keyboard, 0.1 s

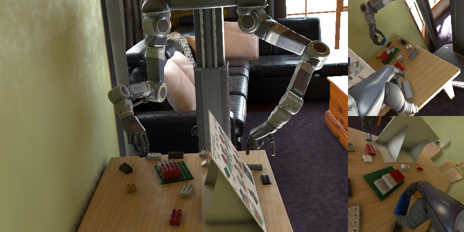R -188 683 1622, 0 100 0, 52 0 -86, 57, tips 16 12 124, 24 84 125, 6 84 126, -10 43 55, -22 42 50. L 283 718 1594, 0 100 1, 98 0 -21, 56, tips 15 1 125, 15 -96 126, 6 -44 74, -10 -40 66, -21 -39 59. Base. Camera 777, -2 32 95, 100 8 0

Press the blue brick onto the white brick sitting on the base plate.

R> d10 w1 q8 x15 L> a7 f3 s6 x7 thumb 0 -6 1 index 0 6 1 middle 0 0 -2 ring 0 0 -1
